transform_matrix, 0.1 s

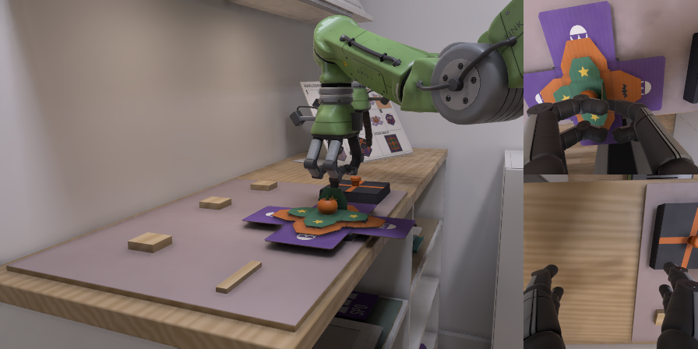R 438 -389 958, 0 0 -100, 0 100 0, 126, tips 19 -82 142, 18 81 142, -18 81 142, -18 -81 142. L 371 -10 936, 0 1 -100, -16 -99 -2, 0, tips 0 -2 146, 18 -11 109, -18 -11 108, -18 11 108. Base. Camera 111 828 1124, 43 -88 -18, -90 -43 -2
right matrix: -1.000 -0.001 0.004 0.438 -0.001 1.000 -0.001 -0.389 -0.004 -0.001 -1.000 0.958; gripper: 0.126; thumb: 0.019 -0.082 0.142; index: 0.018 0.081 0.142; middle: -0.018 0.081 0.142; ring: -0.018 -0.081 0.142
left matrix: 0.987 -0.162 0.004 0.371 -0.162 -0.987 0.015 -0.010 0.001 -0.015 -1.000 0.936; gripper: 0.000; thumb: 0.000 -0.002 0.146; index: 0.018 -0.011 0.109; middle: -0.018 -0.011 0.108; ring: -0.018 0.011 0.108
base: 0.000 0.000 0.000

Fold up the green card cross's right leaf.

right middle: -0.018 0.082 0.142; ring: -0.018 -0.082 0.142
left matrix: 0.987 -0.161 0.008 0.372 -0.161 -0.987 -0.001 0.006 0.008 0.000 -1.000 0.935; thumb: 0.001 -0.002 0.146; middle: -0.018 -0.012 0.108
